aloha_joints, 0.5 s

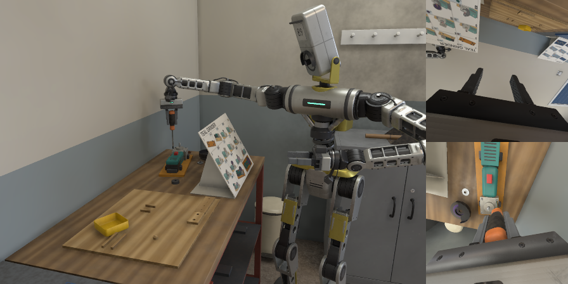R joints 67 98 -58 62 -91 99 -86, 255 -699 216, 1 0 -100, 78 -63 0, 29. L joints 60 63 -89 128 -85 -14 149, 409 46 215, 50 -87 0, 87 50 0, 60. Torso joints 466. Base. Camera 1433 539 584, -74 -61 -27, -63 77 -1
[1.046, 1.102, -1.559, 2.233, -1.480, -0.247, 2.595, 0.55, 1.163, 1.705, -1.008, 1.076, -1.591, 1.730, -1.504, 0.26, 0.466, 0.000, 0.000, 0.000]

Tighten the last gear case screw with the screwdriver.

[1.046, 1.101, -1.559, 2.232, -1.477, -0.247, 2.593, 0.55, 1.207, 1.699, -1.065, 1.073, -1.595, 1.726, -2.335, 0.17, 0.466, 0.000, 0.000, 0.000]
